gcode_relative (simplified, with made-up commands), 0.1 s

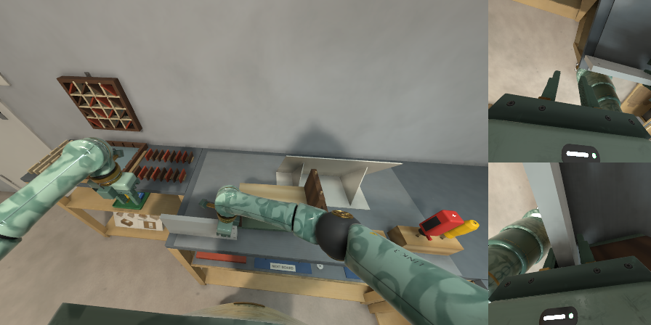R 381 103 80, 0 14 -99, 100 -2 0, 28. L 386 404 237, 1 0 -100, 0 -100 0, 36. Base. Head 5 46. Camera 106 7 734, 70 6 -72, 8 -100 0

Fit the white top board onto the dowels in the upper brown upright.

T1 G91 G1 X0.4 Y0.0 Z-0.4 A-0.1 B0.1 C0.1 S0.3
